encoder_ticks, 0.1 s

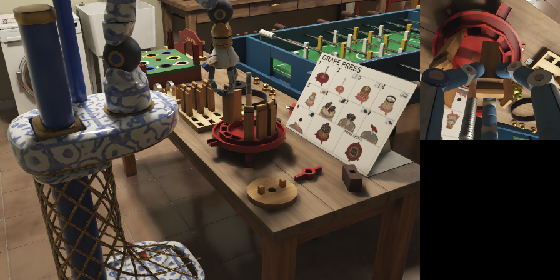R joints 39 4 11 136 5 38 -116, 341 -129 223, 8 4 -100, 9 99 4, 20, tips 0 -17 146, 13 9 146, -18 10 149. Torso joints 581. Base. Camera -315 -1265 707, 41 79 -45, 88 -48 -4
2491,2090,2177,3593,2108,2477,724,20,0,-17,146,13,9,146,-18,10,149,581,0,0,2048

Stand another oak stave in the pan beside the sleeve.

2527,2132,2151,3572,2105,2452,625,5,0,-15,145,10,9,145,-13,7,147,581,0,0,2048
